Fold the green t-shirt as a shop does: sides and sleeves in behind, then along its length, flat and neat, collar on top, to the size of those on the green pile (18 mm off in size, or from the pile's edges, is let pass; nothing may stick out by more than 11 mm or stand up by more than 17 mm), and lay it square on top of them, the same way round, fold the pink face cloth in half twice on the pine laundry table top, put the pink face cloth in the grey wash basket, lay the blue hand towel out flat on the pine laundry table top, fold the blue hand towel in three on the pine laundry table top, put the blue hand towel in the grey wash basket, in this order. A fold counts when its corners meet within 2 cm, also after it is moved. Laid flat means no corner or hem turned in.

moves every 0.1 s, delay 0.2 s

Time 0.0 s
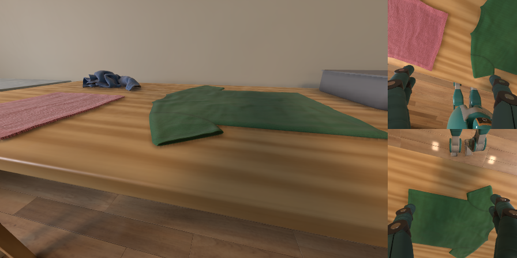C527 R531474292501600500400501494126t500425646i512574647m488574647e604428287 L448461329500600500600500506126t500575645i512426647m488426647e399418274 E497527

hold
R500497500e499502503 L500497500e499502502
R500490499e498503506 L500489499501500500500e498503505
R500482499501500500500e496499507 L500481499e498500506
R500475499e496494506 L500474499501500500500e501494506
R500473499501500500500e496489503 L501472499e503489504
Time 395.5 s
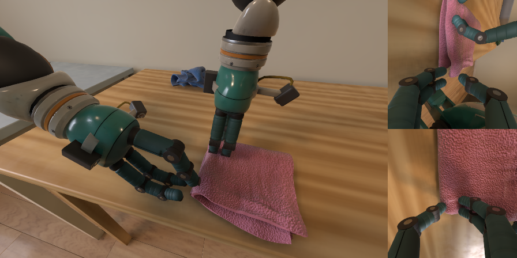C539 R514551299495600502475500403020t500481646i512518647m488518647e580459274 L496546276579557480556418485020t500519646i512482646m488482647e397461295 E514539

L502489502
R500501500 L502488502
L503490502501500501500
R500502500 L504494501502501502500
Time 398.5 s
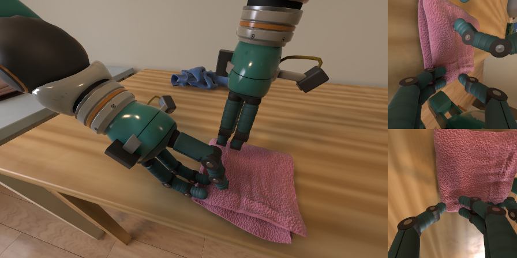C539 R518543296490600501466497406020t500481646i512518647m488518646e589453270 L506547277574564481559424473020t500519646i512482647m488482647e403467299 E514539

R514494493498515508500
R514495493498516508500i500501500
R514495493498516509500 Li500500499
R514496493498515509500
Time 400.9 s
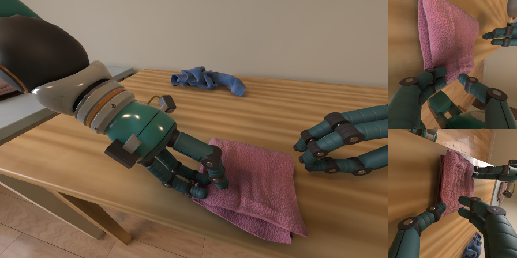C539 R545543281425565515436424512020t500481646i512518647m488518646e631469221 L506547277574564481559424473020t500519646i512483647m488482647e402467299 E514539

R503505498496506505500
R502504498497504504500e501503496
R501503498498503503500 Li500499500
R501502499
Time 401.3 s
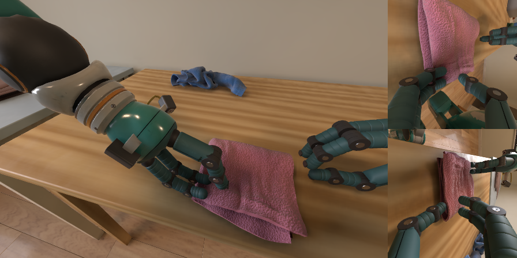C539 R546545280421559519445420523020t500481646i512518647m488518646e632472217 L506547277574564481559424473020t500519646i512482647m488482647e402467299 E514539

hold
R500500500500500500500
hold
L500499500
R499500498 L500494500
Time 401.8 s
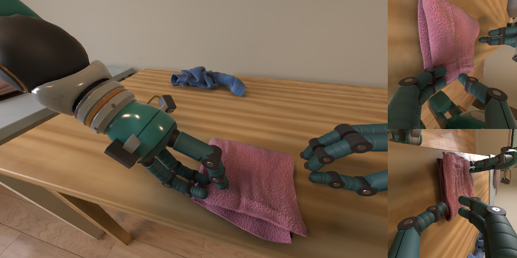C539 R547545279421558520448419526020t500481646i512518647m488518646e632472217 L506547277574564481559424473020t500519646i512482646m488482647e402467299 E514539

R498500496 L501488500
R497501493 L502486500501500502500
R496501490 L504487500501500504500
R496501489 L509491499502500507500
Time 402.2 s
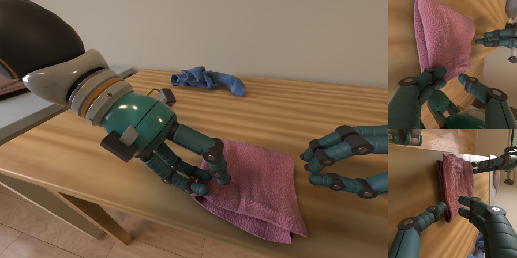C539 R546546278421558520448419526020t500481646i512518647m488518646e633472216 L506543277573565482560425472020t500519646i512482646m488482647e403463299 E514539

R496501489 L515495498502500509500
R495501488 L520497498503500510500e534490512
R495501488 L523497498503500510500e540488512
R495501488 L523498498503500510500e541489511
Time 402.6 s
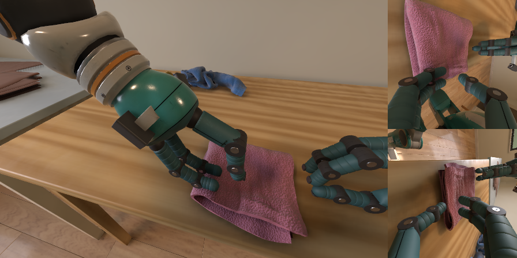C539 R544546273421558520448419526020t500481646i512518647m488518646e633472214 L512540276565574484569434470020t500519646i512482646m488482647e412459303 E514539

R496502489 L522500497502500510500e541490508
R495501489 L521500498503500510500e541489505
R495500489 L519500498503501510500e541488503
R495502488 L517504497502500510500e539491501
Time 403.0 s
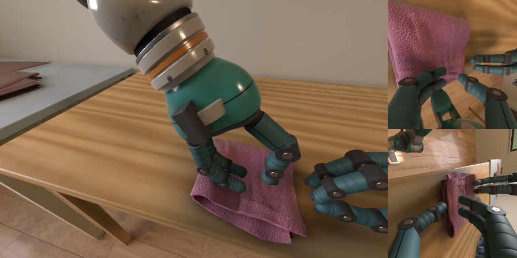C539 R541547267421558520448419526020t500481646i512518647m488518646e633471212 L523540275551585487579448467020t500519646i512482646m488482647e431454306 E514539

R496501490 L515505498503500509500
R497500493 L513503499503500506500
R498501494 L508504498501500505500
L504501499
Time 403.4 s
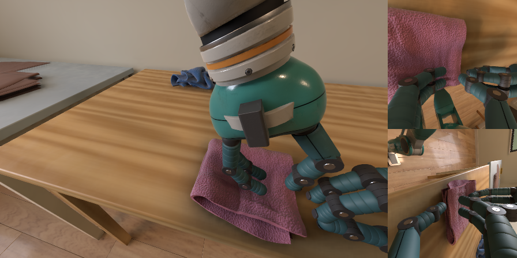C539 R540547263421558520448419526020t500481646i512518647m488518646e634471211 L528542274541590490584458466020t500519646i512482646m488482647e446451306 E514539

hold
hold
R499502499t500505500i500496500m500496500 L499500503
R499503498t500506500i500495500 L499500505
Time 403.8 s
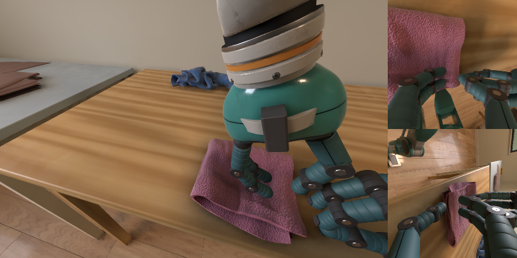C539 R540547262421558520448419526020t500481646i512518647m488518646e634471211 L529542274539591490585460466020t500519646i512482646m488482647e448451306 E514539

R498503498i500495500m500495500 L499500506
R497503498t500503499i500498500m500499500 L499499506
R497502499t500506498i500496499m500496499 L499499506
R497501500t500501500i500498500m500499500 L500499505
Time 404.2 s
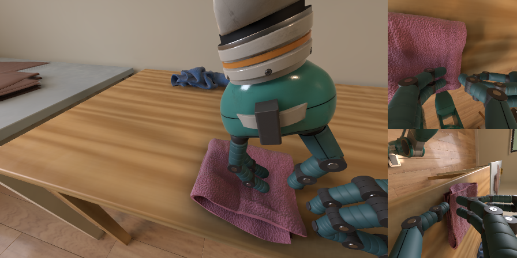C539 R539548262421557520448419526010t500487645i512514647m488513646e634472212 L529542276539591490585460466020t500519646i512482646m488482647e447450306 E514539

R496500501 L500500503
R495500501
R495500502
R494500502t500499500
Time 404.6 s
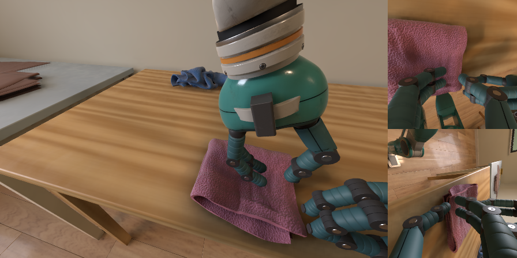C539 R537549262421557520448419526007t500488646i512512647m488512646e633472213 L529542278539591490585460466020t500519646i512482646m488482647e446450306 E514539

R495500502
R496500502
hold
hold
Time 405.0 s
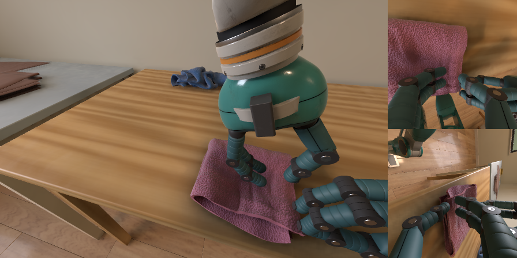C539 R535548263421557520448419526008t500487646i512512647m488512646e632472216 L529542278539591490585460466020t500519646i512482646m488482647e446450306 E514539

hold
R500500500 L503500499
R499500501 L505501498
R498500501 L507503497
R498501501 L507504496
